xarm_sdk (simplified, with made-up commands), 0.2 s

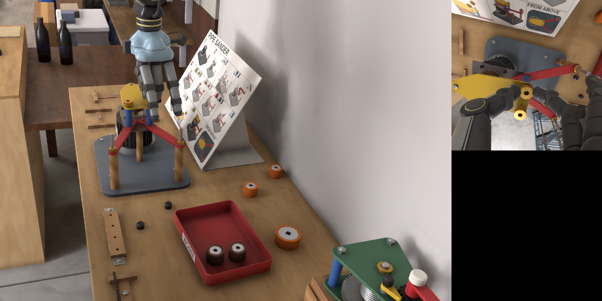R 665 -87 1046, 0 -1 -100, -48 -88 0, 19, tips 0 -22 175, 30 107 170, 0 20 177, -30 107 171. Camera -220 -833 1572, 75 43 -51, 53 -84 7
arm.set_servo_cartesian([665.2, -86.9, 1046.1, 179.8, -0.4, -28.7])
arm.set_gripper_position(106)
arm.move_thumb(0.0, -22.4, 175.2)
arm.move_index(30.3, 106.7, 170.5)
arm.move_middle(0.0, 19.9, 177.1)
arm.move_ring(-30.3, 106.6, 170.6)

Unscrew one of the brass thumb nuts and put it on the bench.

arm.set_servo_cartesian([663.3, -86.8, 1045.9, 179.7, 0.1, -4.2])
arm.set_gripper_position(23)
arm.move_thumb(0.0, -2.6, 167.3)
arm.move_index(30.3, 99.7, 174.5)
arm.move_middle(0.0, -9.5, 164.2)
arm.move_ring(-30.3, 99.6, 174.6)
